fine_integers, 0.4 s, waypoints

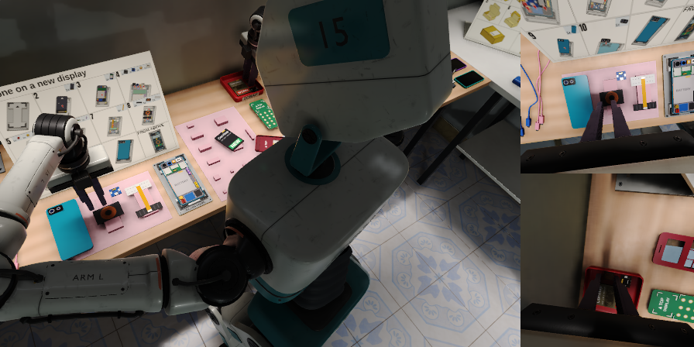R 602 -381 842, 13 -3 -99, -97 20 -14, 29. L 438 295 899, 0 0 -100, -21 -98 0, 18. Base. Camera -91 364 1665, 35 -47 -81, -69 -71 12
60247,-38083,84175,-19220,23675,-1602,2889,43835,29522,89922,31231,-3261,-29,1840,0,0,0

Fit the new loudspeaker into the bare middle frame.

58538,-36670,86864,-19214,23654,-1609,2889,43818,29531,89930,31224,-3260,-15,1840,10,17,4
